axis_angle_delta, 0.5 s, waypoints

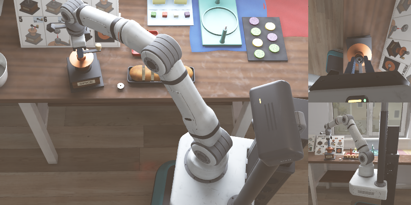R 592 -284 180, 3 2 -100, 37 -93 0, 26. Base. Camera 185 652 1533, 6 -49 -87, -99 -16 2

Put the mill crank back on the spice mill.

position: -0.1 0.1 -0.6; rotation: -0.45 0.89 0.01 1.9; gripper: 0.0
base: 0.0 0.0 0.0
